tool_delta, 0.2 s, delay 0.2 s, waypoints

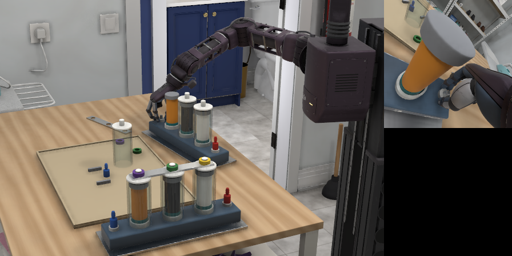R -98 791 2005, 0 100 0, -95 0 -30, 20, tips 12 22 105, 21 50 107, 5 59 104, -8 36 49, -18 35 44. Base. Camera 847, 0 38 92, 100 -1 0

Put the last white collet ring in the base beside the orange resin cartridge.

R500501484499500501538t501477499i500529497m500524501r500500503l500500502 B500500500
